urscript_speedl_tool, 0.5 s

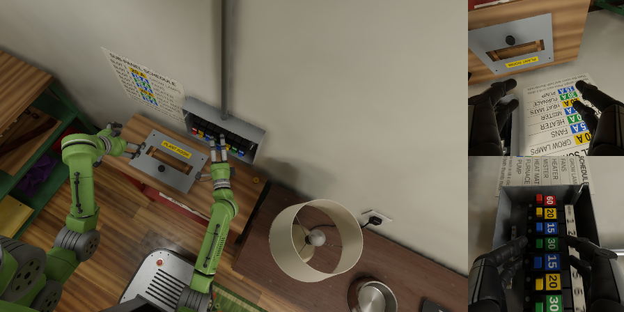R -24 883 422, -12 -1 99, 0 -100 -1, 55, tips 18 -36 147, 18 35 146, -18 43 147, -18 -43 147. L -340 856 417, 16 82 54, -80 -22 56, 91, tips 18 53 146, 18 -53 147, -18 -53 147, -18 54 147. Base. Camera 1972, 4 92 39, 100 -4 0

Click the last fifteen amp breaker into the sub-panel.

speedl(in_tool([-0.021, 0.003, 0.036, 0.00, 0.00, 0.00]), a=5) # right
rq_move(144) # right
set_thumb([0.000, 0.000, 0.000]) # right
set_index([0.000, 0.000, 0.000]) # right
set_middle([0.000, 0.000, 0.000]) # right
set_ring([0.000, 0.000, 0.000]) # right
speedl(in_tool([0.001, 0.000, -0.002, 0.00, 0.00, 0.00]), a=5) # left
rq_move(71) # left
set_thumb([0.000, 0.000, 0.000]) # left
set_index([0.000, 0.000, 0.000]) # left
set_middle([0.000, 0.000, 0.000]) # left
set_ring([0.000, 0.000, 0.000]) # left
set_base([0.000, 0.000, 0.000])
